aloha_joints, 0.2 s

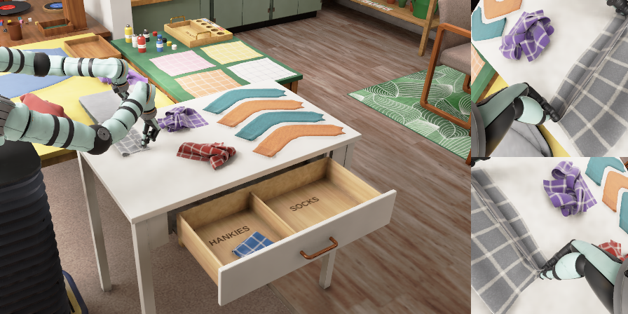R joints 60 12 -35 60 75 -115 69, 552 -54 875, -51 -8 -86, 85 12 -51, 0, tips 12 35 106, 15 45 106, 5 38 54. L joints 59 35 -48 72 90 -104 65, 550 168 875, -51 7 -86, -85 12 51, 0, tips 7 -44 101, 16 -30 100, 6 -39 53. Torso joints 289. Base. Camera -32 -1542 1853, 46 70 -55, 84 -54 2
[1.034, 0.605, -0.842, 1.255, 1.575, -1.818, 1.132, 0.00, 0.007, -0.044, 0.101, 0.016, -0.030, 0.100, 0.006, -0.039, 0.053, 1.051, 0.209, -0.603, 1.054, 1.310, -1.999, 1.201, 0.00, 0.012, 0.035, 0.106, 0.015, 0.045, 0.106, 0.005, 0.038, 0.054, 0.289, 0.000, 0.000, 0.000]

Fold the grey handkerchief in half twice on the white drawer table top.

[1.038, 0.605, -0.840, 1.252, 1.579, -1.821, 1.130, 0.08, 0.012, -0.025, 0.104, 0.013, -0.055, 0.106, 0.006, -0.037, 0.062, 1.057, 0.208, -0.601, 1.047, 1.311, -1.999, 1.197, 0.12, 0.013, 0.022, 0.104, 0.013, 0.057, 0.105, 0.005, 0.036, 0.061, 0.289, 0.000, 0.000, 0.000]
